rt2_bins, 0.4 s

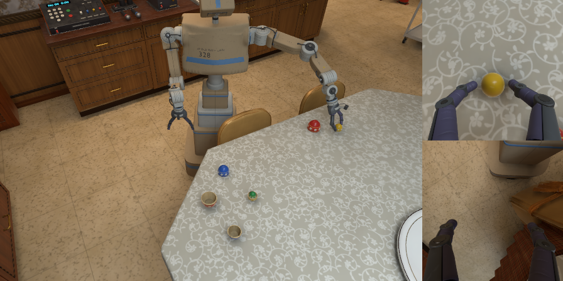R 432 -202 -4, 0 0 -100, 0 100 0, 126, tips 0 -74 146, 0 74 147. L 428 740 23, 33 38 -87, 75 -67 0, 57, tips 0 37 146, 0 -36 147. Base. Camera 1704 31 1191, -70 -3 -71, -3 100 -1

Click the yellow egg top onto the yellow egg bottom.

0 128 128 128 128 128 128 0 128 128 128 128 128 128 128 128 128 128 128 128 162 128 124 128 128 132 128 128 128 128
